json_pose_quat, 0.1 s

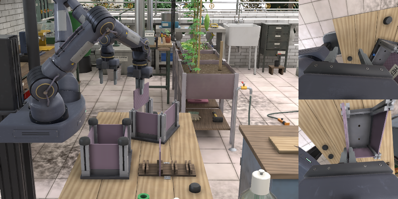R 441 61 204, 0 0 -100, 93 -37 0, 4. L 272 241 206, 0 0 -100, 97 -26 0, 66. Base. Camera 486 -1600 673, 0 96 -29, 100 0 0
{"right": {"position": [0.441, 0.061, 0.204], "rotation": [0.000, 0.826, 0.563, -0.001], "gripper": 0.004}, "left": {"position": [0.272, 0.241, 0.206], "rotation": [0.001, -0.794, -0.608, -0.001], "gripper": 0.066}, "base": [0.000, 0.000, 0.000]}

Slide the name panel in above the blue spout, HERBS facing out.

{"right": {"position": [0.441, 0.061, 0.178], "rotation": [0.000, 0.826, 0.564, -0.001], "gripper": 0.000}, "left": {"position": [0.272, 0.241, 0.207], "rotation": [0.002, -0.794, -0.608, -0.001]}}
